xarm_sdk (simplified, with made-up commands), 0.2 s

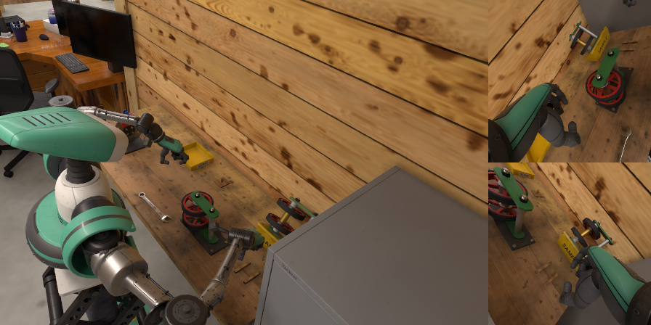R 462 -223 199, -1 0 -100, 81 59 -1, 17, tips 17 25 106, 17 70 108, 7 43 74, -10 40 66, -21 39 60. L 383 258 265, 0 0 -100, -92 39 0, 24, tips 16 -20 106, 16 -74 108, 7 -44 75, -10 -40 66, -21 -39 59. Base. Camera 6 -877 1218, 42 67 -62, 87 -49 7
right.set_servo_cartesian([462.3, -222.6, 199.1, -179.5, -0.3, 125.9])
right.set_gripper_position(149)
right.move_thumb(16.6, 24.7, 106.3)
right.move_index(16.8, 69.7, 108.1)
right.move_middle(6.7, 43.3, 73.9)
right.move_ring(-9.8, 40.4, 65.8)
right.move_little(-21.5, 38.8, 59.5)
left.set_servo_cartesian([382.6, 258.5, 265.4, 179.8, -0.2, -113.2])
left.set_gripper_position(216)
left.move_thumb(16.4, -19.6, 106.2)
left.move_index(16.3, -74.2, 107.8)
left.move_middle(6.7, -43.8, 74.7)
left.move_ring(-10.1, -40.2, 65.8)
left.move_little(-21.3, -38.8, 59.4)
base.move(0.0, 0.0, 0.0)

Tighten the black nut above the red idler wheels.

finish()
